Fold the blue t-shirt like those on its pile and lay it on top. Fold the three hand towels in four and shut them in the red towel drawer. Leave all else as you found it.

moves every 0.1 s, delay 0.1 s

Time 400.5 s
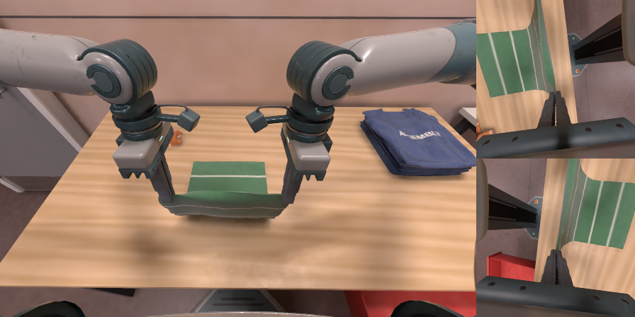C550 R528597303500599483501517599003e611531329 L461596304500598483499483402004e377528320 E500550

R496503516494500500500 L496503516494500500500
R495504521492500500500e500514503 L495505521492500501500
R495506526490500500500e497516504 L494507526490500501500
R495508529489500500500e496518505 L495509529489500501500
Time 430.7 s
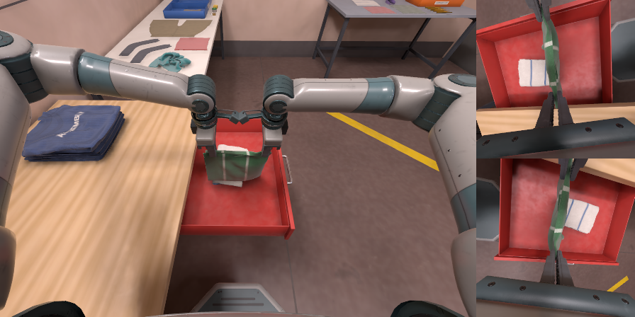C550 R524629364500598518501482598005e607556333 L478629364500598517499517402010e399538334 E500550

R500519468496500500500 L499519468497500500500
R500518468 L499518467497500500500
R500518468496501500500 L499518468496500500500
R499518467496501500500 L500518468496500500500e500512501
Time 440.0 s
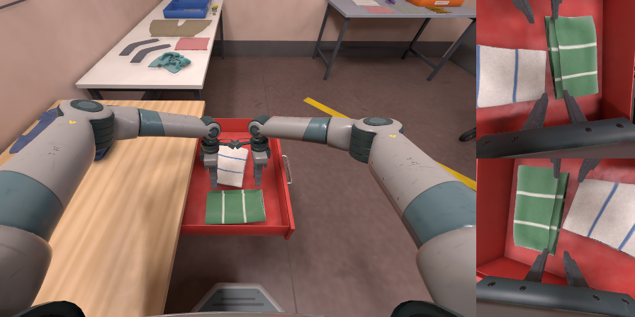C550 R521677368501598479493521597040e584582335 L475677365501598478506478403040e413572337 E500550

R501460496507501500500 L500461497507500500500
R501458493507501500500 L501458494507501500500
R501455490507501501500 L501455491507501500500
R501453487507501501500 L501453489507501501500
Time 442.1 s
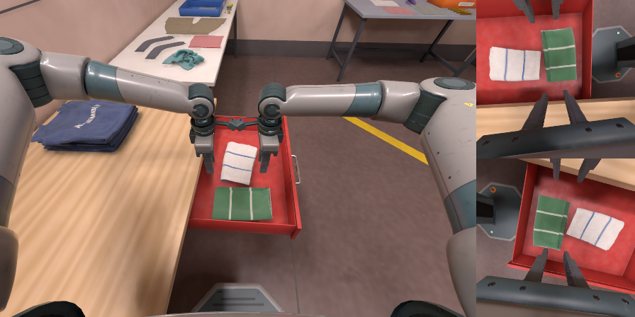C550 R522637357500600500498500600040e603557333 L476637356499600499502499400040e399540333 E500550

L499499498 B467504572
B468504571
B470503566
B475503556
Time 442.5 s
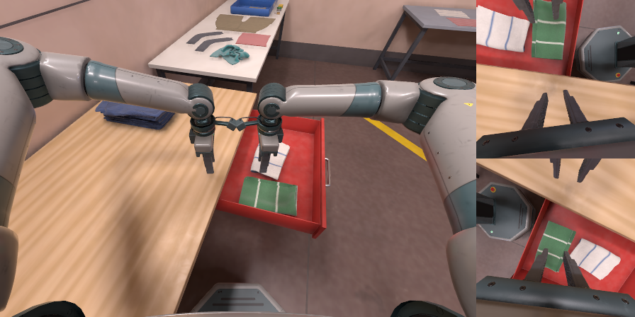C550 R522637357500600500498500600040e604557334 L476637357500600500502500400040e400540334 E500550

B481502542
B489502526
B494502513
B495504514
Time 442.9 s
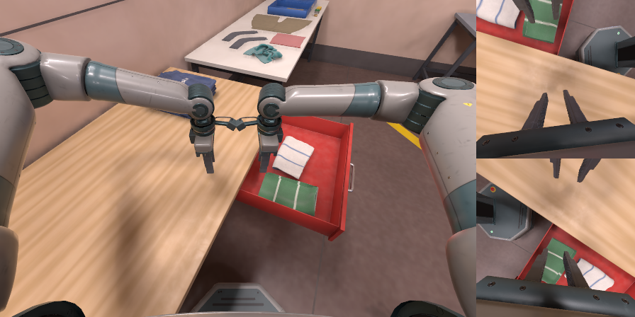C550 R522637358500600501498499600040e603557335 L476637357500600500502500400040e400541335 E500550

B489509528
B482513545
B475517558
B471520567
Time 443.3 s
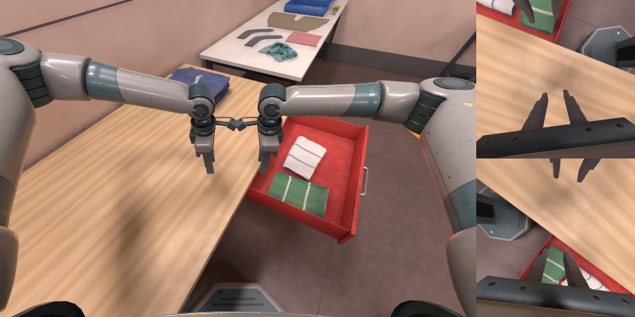C550 R522637357499600500498500600040e602557333 L475637356499600499502499400040e398540333 E500550

B469521572
B471520571
B473518565
B478516555
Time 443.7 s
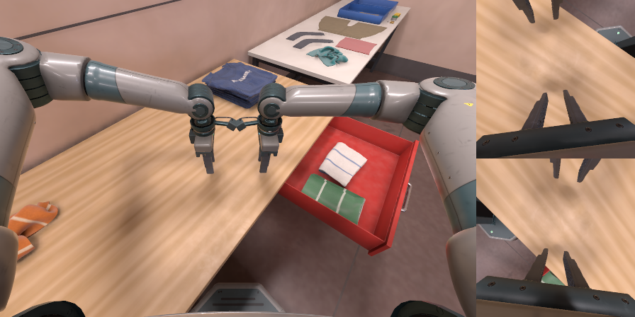C550 R522637357500600501498499600040e604557334 L476637357500600500502500400040e400540334 E500550

B483512542
B490507525
B496504512
B498507514
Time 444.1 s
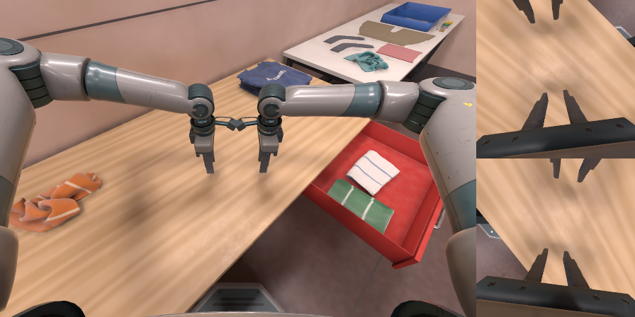C550 R523637358501600501498499600040e604557335 L476637357500600500502500400040e401540335 E500550

B495514529
B490521546
B487527559
B485531568
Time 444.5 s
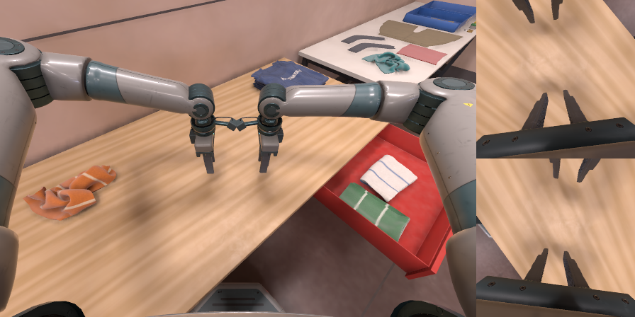C550 R521637357499600500498500600040e601557333 L475637356499600499502499400040e397540333 E500550

B484533571
B485532570
B486529565
B489524555
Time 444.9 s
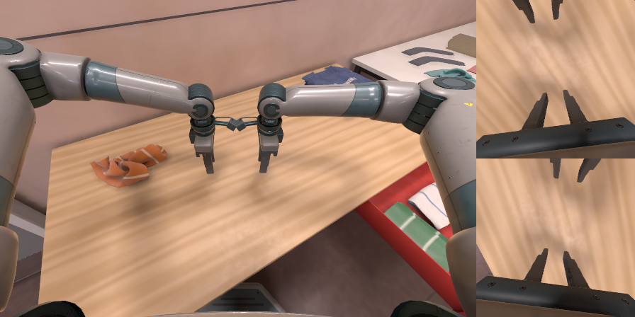C550 R522637357500600500498500600040e604557334 L476637357500600500502500400040e400540334 E500550

B492519541
B495511524
hold
hold
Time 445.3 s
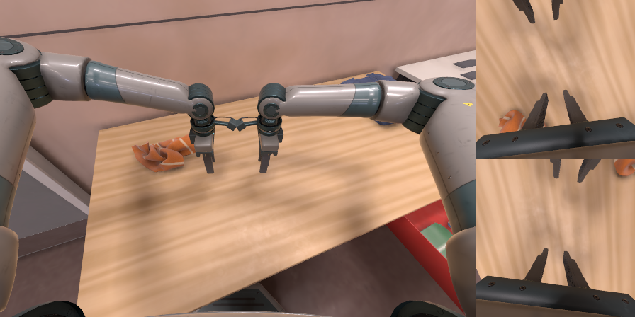C550 R523637358501600500498500600040e605557334 L477637357500600500502500400040e401540334 E500550

hold
hold
hold
hold
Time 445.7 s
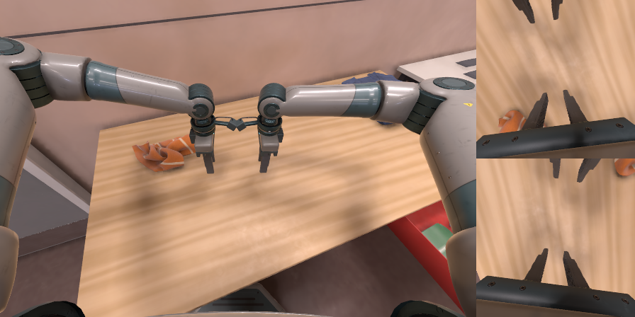C550 R522637357500600500498500600040e602557334 L476637357500600500502500400040e399540334 E500550

hold
hold
L496497499500502500500
L490494500500504500500
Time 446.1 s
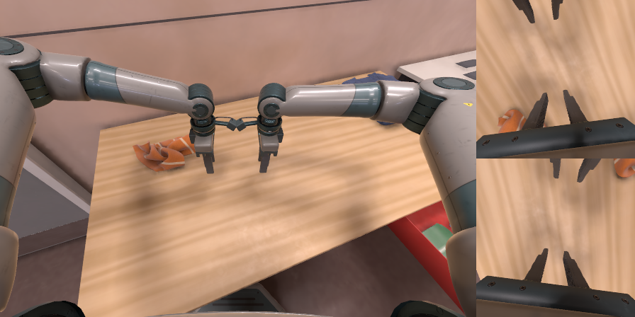C550 R522637357500600500498500600040e603557334 L476637357500600500502500400040e399540334 E500550

L483491500500506500500
L478488501500508500500
L473486501501510500500
L469484503501512500500
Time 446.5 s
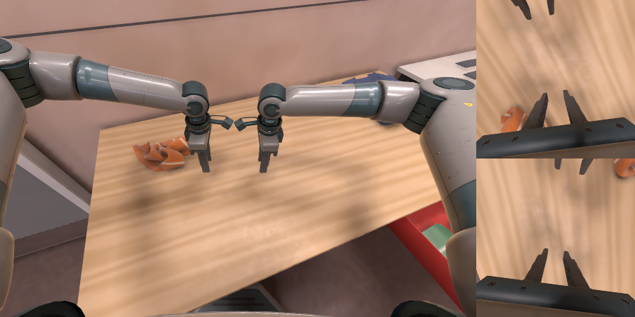C550 R522637357500600500498500600040e603557334 L472635357500600500497500400040e395539332 E500550

L465484503501513500500
L464484504500514500500e472492483
L463485504500514500500e472493482
L463485505500514500500e474493482
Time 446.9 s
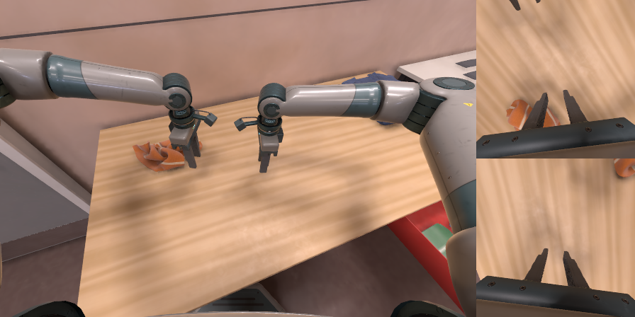C550 R522637357500600500498500600040e603557334 L461630358500600501483501401040e386537327 E500550

L462486506501514500500e474495481
L462488507501515500500
L462489507501515500500
L463491507500515500500
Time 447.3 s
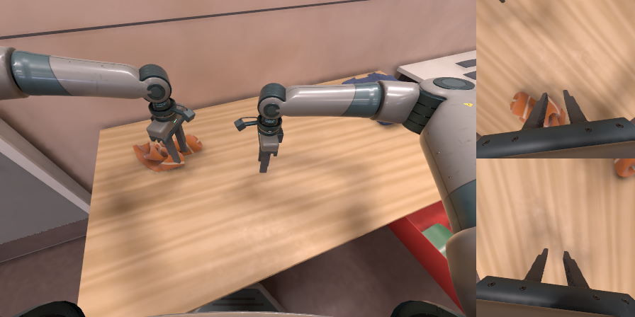C550 R522637358500600500498500600040e603557334 L449626360501600501467501405040e377534320 E500550

L463492508500514500500
L464495508500514500497
L463496509501514500500
L463498509501515500500e484502485
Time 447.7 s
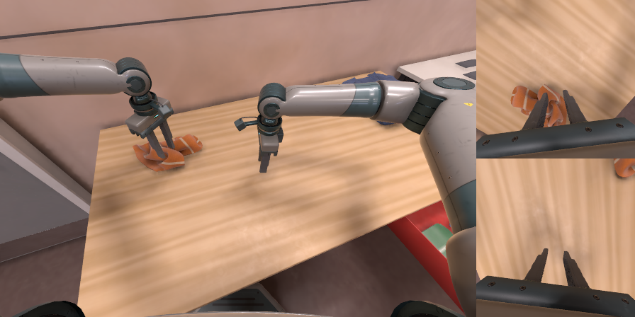C550 R522637358500600500498500600040e603557334 L437623363501600501452501412037e369535314 E500550

L462499510501515500500
L462499511501514500500
L461500511501514500500
L461500512501514500500
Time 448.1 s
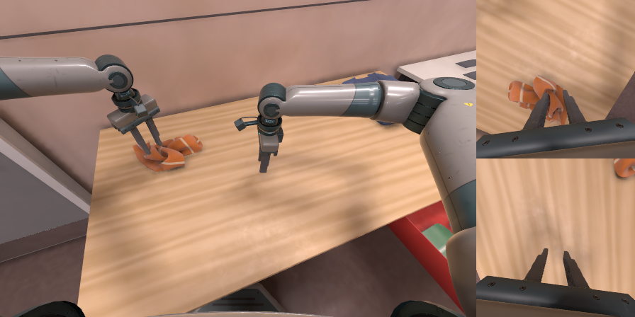C550 R522637358500600500498500600040e603557334 L425623367502600501438502421037e363536309 E500550

L461501512501515500500
L461501513501514501500
L463502514501514501500e495505495
L464502515501514500500e497503497
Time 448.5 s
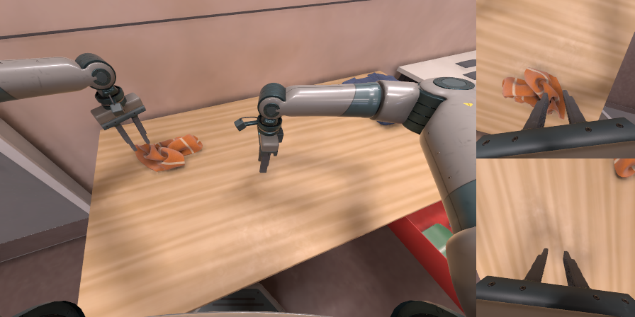C550 R522637358500600500498500600040e603557334 L412624371503600502427503432037e359538304 E500550

L467502516500515500500
L468503516501514500500
L471505517501513500500
L473508517501512500500
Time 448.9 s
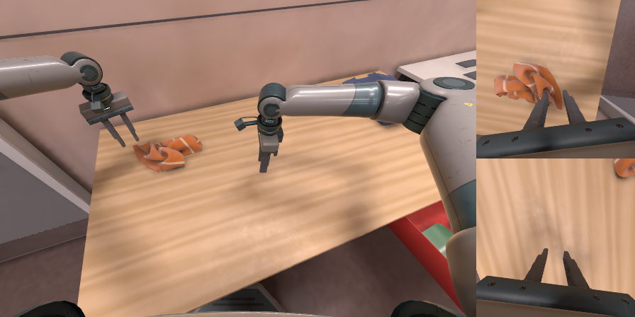C550 R522637358500600500498500600040e603557334 L401625376503600501417503445037e358539302 E500550

L476513518501511500500
L479517518501510500500
L482520517501509499500
L485521515501508499500
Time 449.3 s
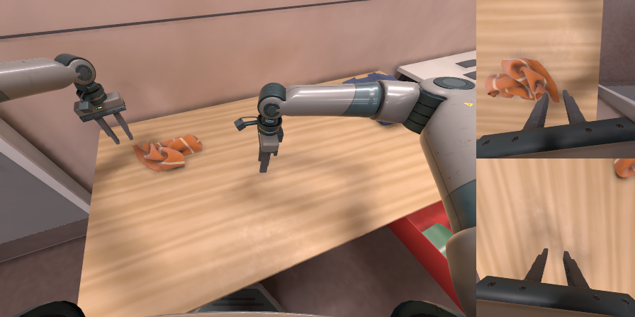C550 R522636358500600500498500600040e603557334 L393629382504600501410504456037e358542304 E500550

L489519512501506500500
L492515509501504500500
L495509505
hold
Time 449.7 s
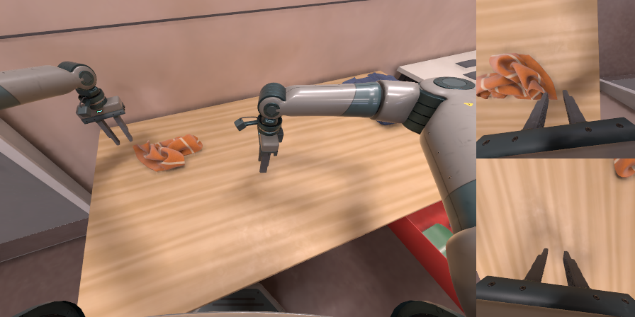C550 R522637358500600500498500600040e604557334 L388635387505600501407505463037e360546306 E500550

hold
hold
L501501498
L502504496500501500500
L502507493e501501501
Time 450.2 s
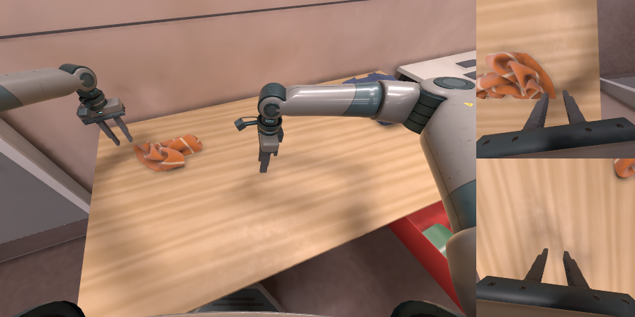C550 R522636358500600500498500600040e604557334 L387637387505600502407505464037e360547306 E500550

L502510492
L502511491
L502512492
L502513493
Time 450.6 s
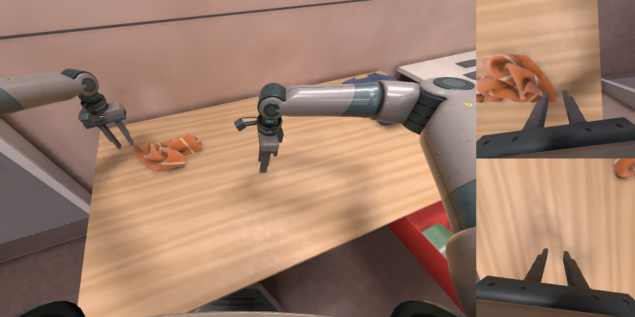C550 R522637358500600500498500600040e603557334 L388640385505600502407505465037e360548306 E500550

L501513495
L501513496
L501513497
L501514499
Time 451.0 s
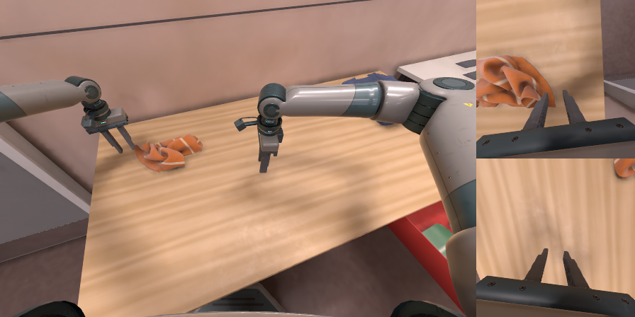C550 R522637358500600500498500600040e603557334 L388645384505600502407505465037e359550305 E500550

L502515501501500501500
L502514502
L502513502
L502509505
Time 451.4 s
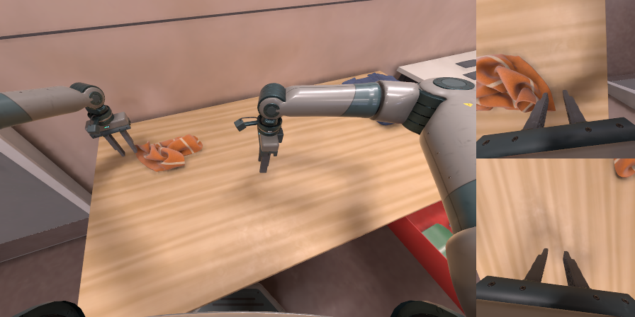C550 R522637358500600500498500600040e604557334 L388650384505600502407505465037e360553306 E500550

L502506508
L503503511
L503502513
L503502514500500500500
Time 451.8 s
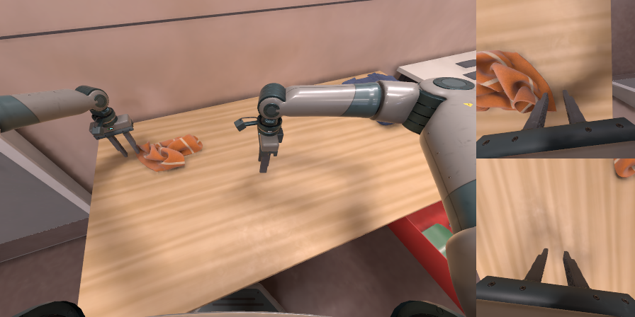C550 R522637358500600500498500600040e604557334 L388653386505600502407505465037e362555308 E500550

L503502515e517504517
L502502515
L502502514
L502502512
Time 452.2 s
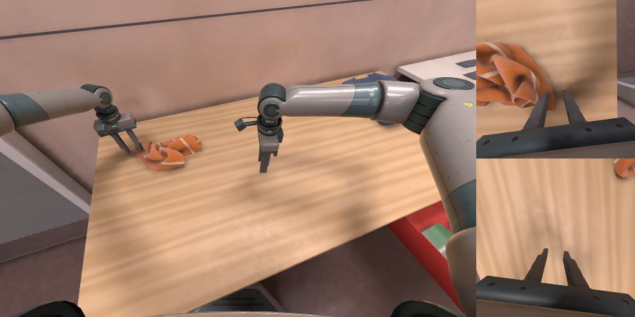C550 R522637358500600500498500600040e603557334 L389654391505600502407505465037e366556312 E500550

L502502508
L502501505
hold
hold
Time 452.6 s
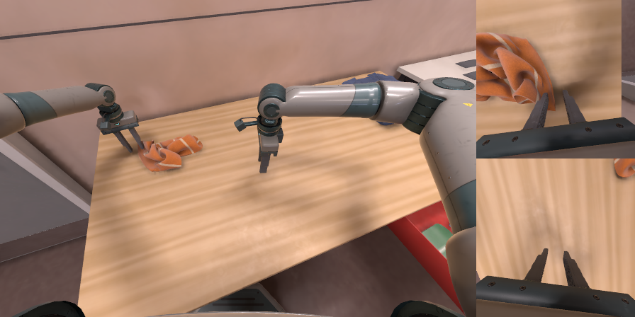C550 R522637357500600500498500600040e603557334 L389655395505600502407505465037e369557315 E500550

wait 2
L500501499
L500503499
L501504499
L501503499
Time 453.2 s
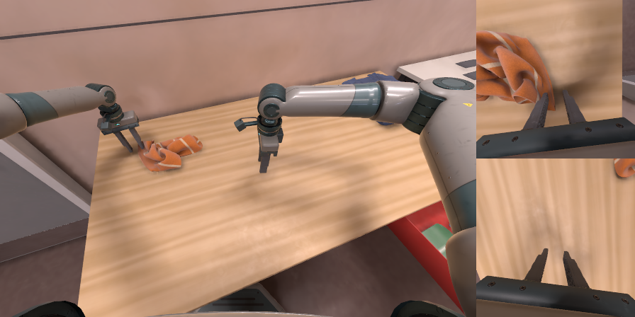C550 R522637357500600500498500600040e603557334 L389656395505600502407505465037e370558315 E500550

L501503499
hold
L501502499
hold
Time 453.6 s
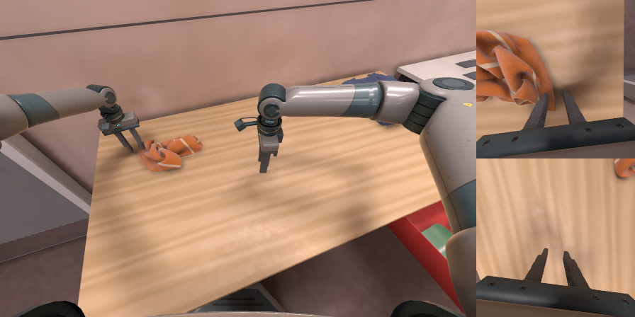C550 R522637358500600501498499600040e603558334 L389657396505600502407505465037e370558316 E500550

hold
L501501499500500500495
L503501499500500499500
L503502499500500498494
L504501500501500498500
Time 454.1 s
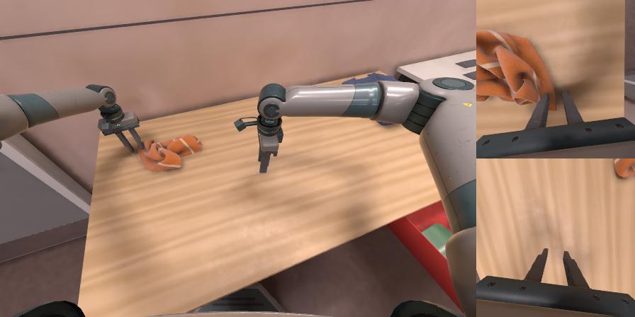C550 R522637358500600500498500600040e603558334 L390656396506600503407506465026e370558316 E500550

L504501500501500498495
L505501500501500498500
L505501500501500497495
L505501500501500497500
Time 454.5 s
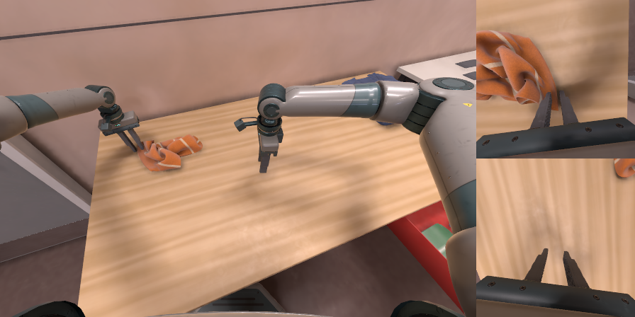C550 R522637358500600500498500600040e603558334 L391656396508600504407509465016e369559315 E500550

L505501500501500497494
L505501500501500497500
L505501500501500497497
L505500500501500497500
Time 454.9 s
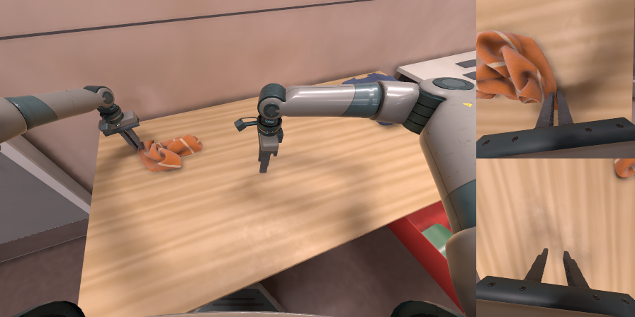C550 R522637358500600500498500600040e603558334 L392656397512599505407513465004e369559315 E500550

L505500500501500497500
L505501500501500497500
hold
L503500499
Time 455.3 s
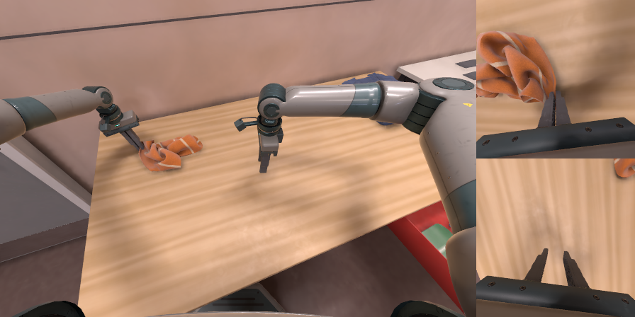C550 R522637358500600500498500600040e603558334 L393656397515599506408516465004e368560314 E500550

hold
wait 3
R502497499500500501500
R504495499500500502500
R506493500500500503500 L502495498
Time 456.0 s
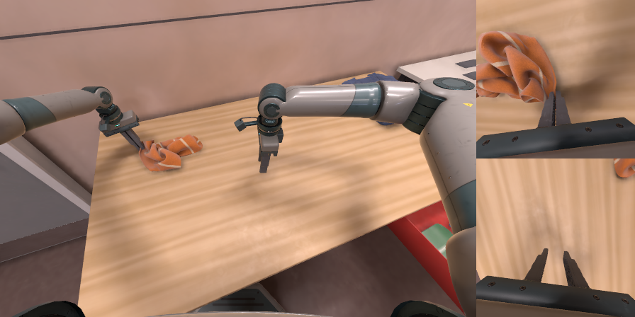C550 R522637358500600500498500600040e604558334 L393656397516599506408517465004e368560314 E500550

R508491500500500504503 L503490497500499500500
R510489500500500505500 L505482497
R511487499500500506500 L505476497500498501500
R512486499500500507500 L507470496500498501500
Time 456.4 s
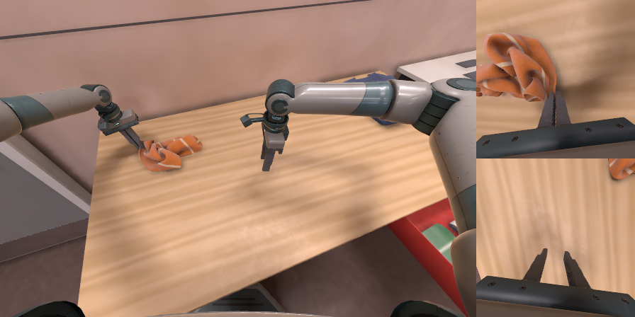C550 R525634358495600500498499600043e608557332 L394653396516599506408517465004e367559313 E500550

R513485500500501507500 L508466495500498501500
R514484501500501508500 L509461495499497501500
R514483501500501508503 L511458494499497501500e498478499
R513483501500500508500 L512455494499496501500e499476499
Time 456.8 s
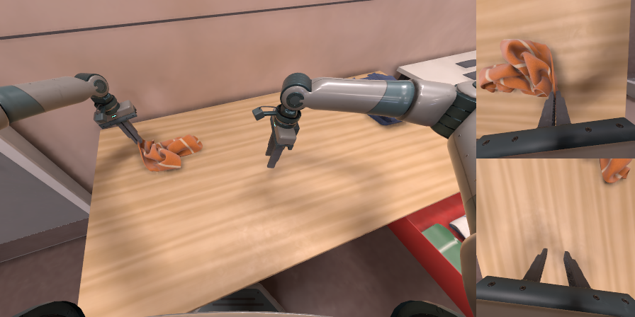C550 R529629358487599500498499600043e615556328 L396643395514599506409516462004e365554311 E500550

R513483501500500508500 L514454493500494500500e497475496
R513483501500500508500 L515453493501492499500
R512483502499500508500 L516454493501490498500
R511483502500500508500 L518453493502489497500
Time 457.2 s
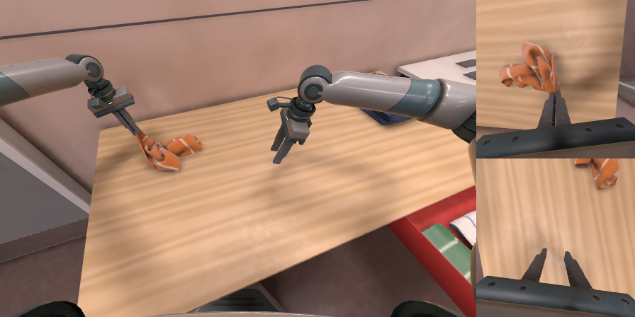C550 R532624359479598501499499600046e623555323 L400628394514599508412516456004e363546309 E500550

R510484502500501508503 L519454493502488497500
R510484501500501508500 L520454493502488496500
R509484501500500508500 L521454493502489496500e498481495
R509484501500500508500 L522455492502489496500e500479497
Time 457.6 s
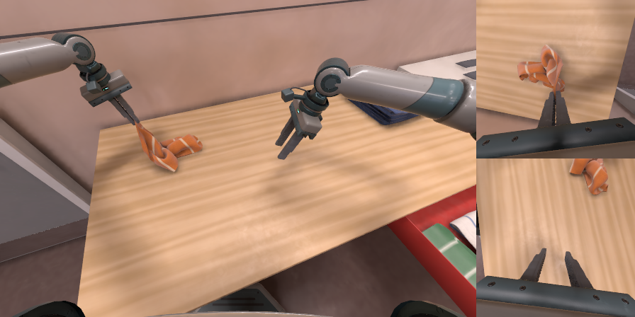C550 R536618360470595500499499600049e629555318 L406613392516598512419520445004e361540306 E500550

R508485501500500508500 L523455493502488497500
R507484501500501509500 L524456493502488497500
R506484501500501509503 L524456493502488497500
R506484501500500508500 L525457492502489497500
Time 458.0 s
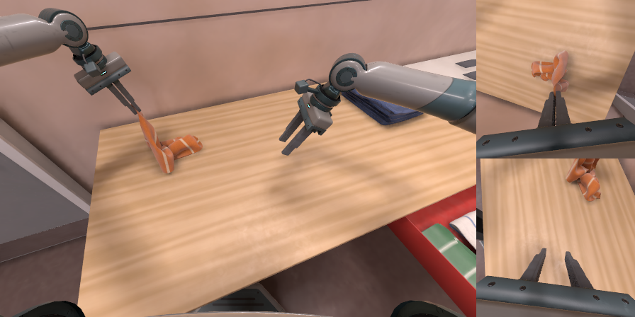C550 R538614360461592500500500600049e634555314 L413600390517597517427524436004e360533304 E500550

R505485501500500508500 L525456492502488497500
R504485501500500508500 L525457492503488497500e505479499
R504485501500500508500 L525457492503488497500e506477499
R503485501500500508500 L525457492503489497500
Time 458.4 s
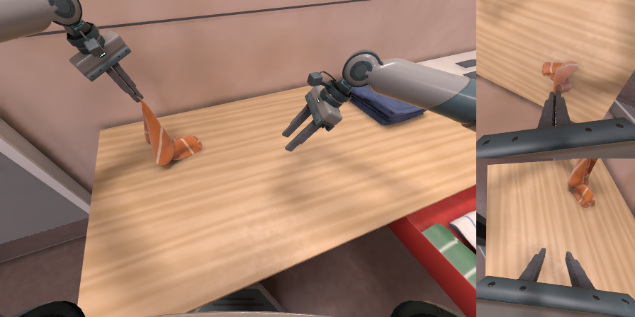C550 R539609361453588500500500600052e638556310 L421586388518596522437528427004e360527303 E500550

R503485501500500508503 L525457491502488497500
R503485502500500509500 L526458491502488497500
R503485502500500508500 L526459491503488498500
R503486502500500508500 L526459491503488499500
